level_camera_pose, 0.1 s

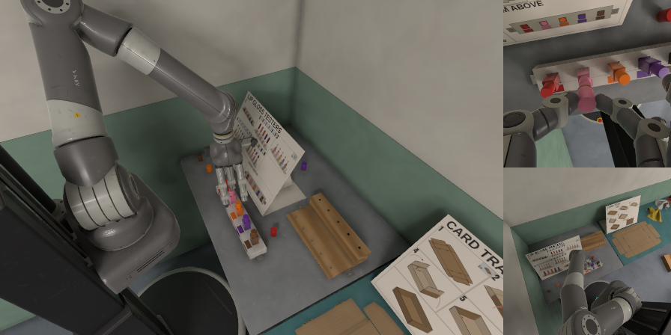R -96 677 603, 2 100 -6, 23 -7 -97, 16, tips 0 -21 175, 30 96 176, 0 18 178, -30 94 176. Base. Camera 831, -2 72 70, 100 3 0
R476669401502600494523493403016t500500500i500500500m500500500r500500500 B500500500

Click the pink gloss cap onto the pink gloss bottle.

R476670401502600494523494403001t500519492m500469485
